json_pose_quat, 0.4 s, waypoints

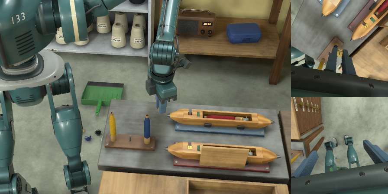R 410 -72 322, 0 0 -100, 0 -100 0, 110. L 310 435 169, 0 0 -100, 99 16 0, 13. Base. Camera 1151 209 1083, -69 15 -71, 20 98 0
{"right": {"position": [0.410, -0.072, 0.322], "rotation": [0.001, -1.000, 0.000, 0.000], "gripper": 0.110}, "left": {"position": [0.310, 0.435, 0.169], "rotation": [0.001, -0.647, -0.763, -0.001], "gripper": 0.013}, "base": [0.000, 0.000, 0.000]}

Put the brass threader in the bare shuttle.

{"left": {"position": [0.284, 0.485, 0.138], "rotation": [0.002, -0.463, -0.886, -0.001], "gripper": 0.000}}
